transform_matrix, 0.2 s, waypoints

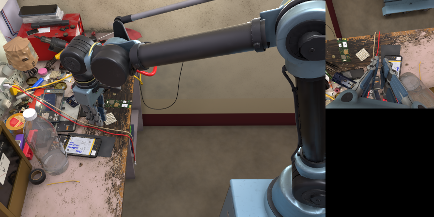R 449 657 856, -1 -1 -100, -94 34 0, 13. Camera -159 439 1588, 66 1 -75, 0 -100 -1
matrix: -0.337 -0.942 -0.006 0.449 -0.942 0.337 -0.007 0.657 0.009 0.003 -1.000 0.856; gripper: 0.013

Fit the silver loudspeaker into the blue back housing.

matrix: -0.369 -0.929 0.002 0.500 -0.929 0.369 0.002 0.675 -0.002 -0.001 -1.000 0.861; gripper: 0.010
